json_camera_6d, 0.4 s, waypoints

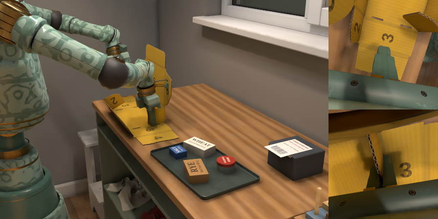R -43 49 1541, 16 90 41, 41 32 -86, 3. L -182 -119 1759, 26 96 4, -89 26 -37, 0. Base. Camera 605, -3 -94 -35
{"right": {"position": [-0.043, 0.049, 1.541], "rotation": [0.899, -0.304, 0.316, 0.408, 0.315, -0.857], "gripper": 0.003}, "left": {"position": [-0.182, -0.119, 1.759], "rotation": [0.364, -0.060, -0.929, -0.894, 0.258, -0.367], "gripper": 0.000}, "base": [0.000, 0.000, 0.000]}

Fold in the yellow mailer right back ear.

{"right": {"position": [-0.042, 0.059, 1.543], "rotation": [0.900, -0.294, 0.322, 0.409, 0.315, -0.856], "gripper": 0.000}, "left": {"position": [-0.107, -0.097, 1.817], "rotation": [0.345, -0.146, -0.927, -0.902, 0.221, -0.370], "gripper": 0.000}, "base": [0.000, 0.000, 0.000]}
